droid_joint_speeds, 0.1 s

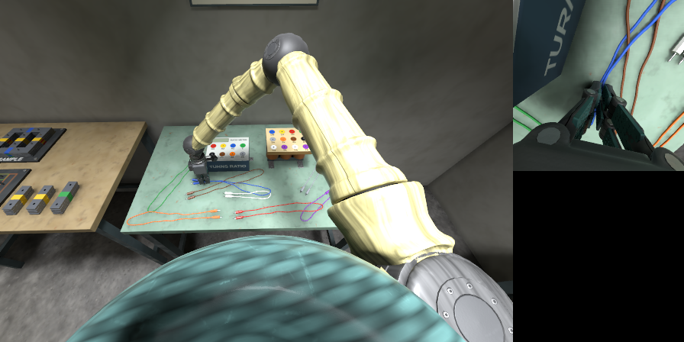R joints 102 3 40 89 115 41 163, 710 84 21, -6 4 -100, -99 10 6, 5. Torso joints 789. Base. Head -16 53. Camera 121 -21 809, 58 -17 -80, -28 -96 0

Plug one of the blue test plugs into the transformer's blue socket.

[0.00, 0.00, 0.00, 0.00, 0.00, 0.00, 0.00, 1.00, 0.000, 0.000, 0.000, 0.00, 0.00, 0.00]
